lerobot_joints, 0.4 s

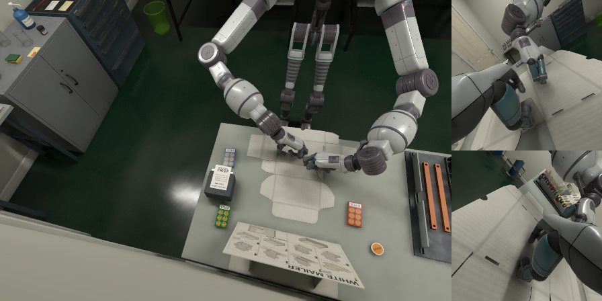R joints 82 39 -76 92 85 -49 -52, 729 -40 4, 24 2 -97, -1 100 2, 26, tips 25 27 133, 25 91 135, 9 54 93. L joints 74 30 -51 71 100 -71 -67, 787 71 42, 0 -24 -97, -1 97 -24, 22, tips 25 -30 131, 25 -90 135, 8 -54 93. Torso joints 483. Base. Camera 1284 -100 1094, -43 -21 -88, -24 96 -12
{"right_j1.pos": 81.5, "right_j2.pos": 38.7, "right_j3.pos": -75.7, "right_j4.pos": 92.3, "right_j5.pos": 84.8, "right_j6.pos": -48.6, "right_j7.pos": -51.6, "right_grip.pos": 21, "right_thumb_x.pos": 24.7, "right_thumb_y.pos": 26.7, "right_thumb_z.pos": 133.4, "right_index_x.pos": 24.6, "right_index_y.pos": 90.7, "right_index_z.pos": 134.9, "right_middle_x.pos": 8.5, "right_middle_y.pos": 54.4, "right_middle_z.pos": 93.1, "left_j1.pos": 74.1, "left_j2.pos": 29.8, "left_j3.pos": -51.0, "left_j4.pos": 71.3, "left_j5.pos": 99.7, "left_j6.pos": -70.5, "left_j7.pos": -67.3, "left_grip.pos": 18, "left_thumb_x.pos": 24.5, "left_thumb_y.pos": -30.3, "left_thumb_z.pos": 130.9, "left_index_x.pos": 24.8, "left_index_y.pos": -90.4, "left_index_z.pos": 135.0, "left_middle_x.pos": 8.4, "left_middle_y.pos": -54.3, "left_middle_z.pos": 93.0, "t1.pos": 483.2, "forward.pos": 0.0, "left.pos": 0.0, "turn_left.pos": 0.0}

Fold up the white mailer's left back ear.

{"right_j1.pos": 81.4, "right_j2.pos": 38.0, "right_j3.pos": -76.4, "right_j4.pos": 91.3, "right_j5.pos": 83.6, "right_j6.pos": -48.5, "right_j7.pos": -51.3, "right_grip.pos": 28, "right_thumb_x.pos": 24.8, "right_thumb_y.pos": 25.1, "right_thumb_z.pos": 134.3, "right_index_x.pos": 22.7, "right_index_y.pos": 101.3, "right_index_z.pos": 139.9, "right_middle_x.pos": 8.6, "right_middle_y.pos": 54.4, "right_middle_z.pos": 93.2, "left_j1.pos": 74.5, "left_j2.pos": 26.3, "left_j3.pos": -53.8, "left_j4.pos": 69.3, "left_j5.pos": 94.9, "left_j6.pos": -68.7, "left_j7.pos": -65.7, "left_grip.pos": 23, "left_thumb_x.pos": 24.8, "left_thumb_y.pos": -24.0, "left_thumb_z.pos": 135.5, "left_index_x.pos": 25.0, "left_index_y.pos": -90.4, "left_index_z.pos": 135.6, "left_middle_x.pos": 8.4, "left_middle_y.pos": -54.3, "left_middle_z.pos": 92.3, "t1.pos": 482.7, "forward.pos": 0.0, "left.pos": 0.2, "turn_left.pos": 0.0}
